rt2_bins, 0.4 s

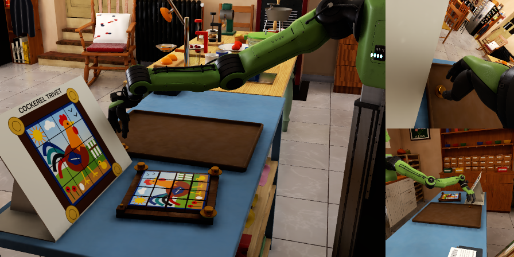R 457 -678 66, -2 -1 -100, -21 -98 2, 34, tips 15 22 124, 24 71 125, 6 71 125, -10 40 66. Base. Camera 1318 353 605, -71 -60 -37, -65 76 1

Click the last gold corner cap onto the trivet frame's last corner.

0 128 128 126 128 128 128 165 128 128 128 128 128 128 128 128 128 128 128 128 128 128 128
